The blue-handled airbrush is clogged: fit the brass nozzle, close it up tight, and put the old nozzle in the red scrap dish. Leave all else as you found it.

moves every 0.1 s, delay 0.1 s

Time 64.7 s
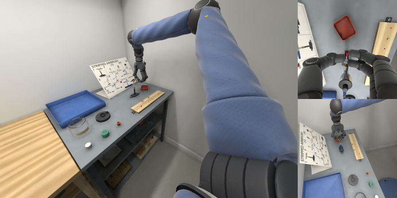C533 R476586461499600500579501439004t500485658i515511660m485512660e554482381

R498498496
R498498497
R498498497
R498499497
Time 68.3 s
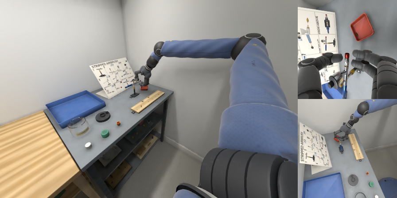C533 R474588462447574541559567455023t500476658i515522660m485521660e618518375

R498500504516499522500
R495498506515499520500t500502500
R492495507514500519500t500504499i500498499m500498499e521540491
R486494510511500515500t500501500i500500501m500500501e506528500
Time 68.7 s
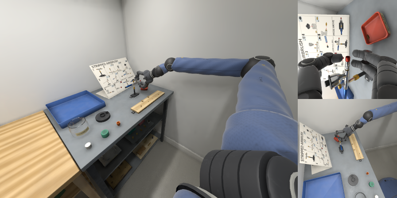C533 R472587465430547554537588472022t500477658i515522660m485521660e630537370

R480495516t500502500i500499500m500499500
R474491518503499503500t500499501i500499501m500500501
R475486516i500499500
R486481509501500501500
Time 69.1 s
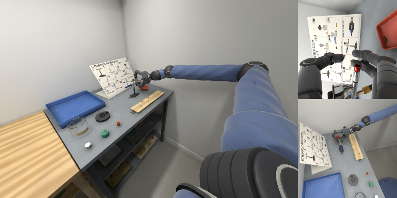C533 R463584472426535557528593479019t500479658i515521660m485521660e623537375

R500480499
R511483491
R516487486m500497499
R517495484m500497499
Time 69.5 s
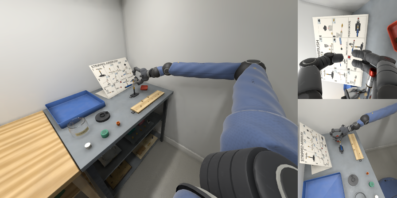C533 R464578472426534557527594479021t500478659i515521660m485523661e627538373

R517500483m500496498
R516505485m500495498e514506489
R513510487m500494498
R507513492
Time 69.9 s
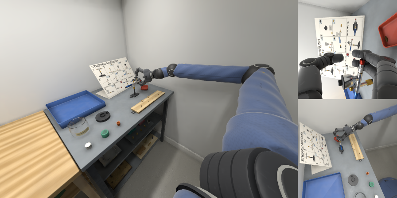C533 R470581467426533558527594480021t500478659i515521660m485523662e633541368

R500513498m500494496
R490509506m500495496
R479504514
R474495518m500502501
